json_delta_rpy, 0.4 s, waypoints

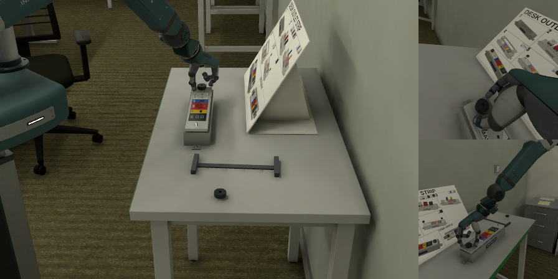R 16 721 917, -23 8 -97, 28 96 1, 26, tips 15 18 124, 15 75 125, 6 44 74. Base. Camera 1037 -332 1536, -60 64 -48, 73 68 -2

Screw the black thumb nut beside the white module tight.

{"arm": {"position": {"x": -2.8, "y": 0.1, "z": 0.0}, "rotation": {"roll": -4.5, "pitch": -15.5, "yaw": 21.9}, "grip": 0.28, "thumb": {"thumb_x": 0.2, "thumb_y": 0.1, "thumb_z": 0.1}, "index": {"index_x": -0.1, "index_y": 0.1, "index_z": -0.1}, "middle": {"middle_x": 0.0, "middle_y": 0.0, "middle_z": 0.1}}, "base": {"forward": -0.2, "left": 0.0, "turn_left": 0.1}}
